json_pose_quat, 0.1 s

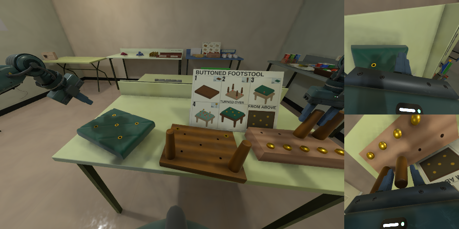R 479 -521 937, -1 -1 -100, 43 90 -1, 44. L 568 392 955, 49 -23 -84, 76 -36 54, 0. Base. Camera 117 2 1204, 82 2 -57, 3 -100 0
{"right": {"position": [0.479, -0.521, 0.937], "rotation": [0.004, -0.223, -0.975, 0.005], "gripper": 0.044}, "left": {"position": [0.568, 0.392, 0.955], "rotation": [0.238, 0.812, 0.511, 0.149], "gripper": 0.000}, "base": [0.000, 0.000, 0.000]}

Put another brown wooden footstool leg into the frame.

{"right": {"position": [0.479, -0.521, 0.938], "gripper": 0.004}}
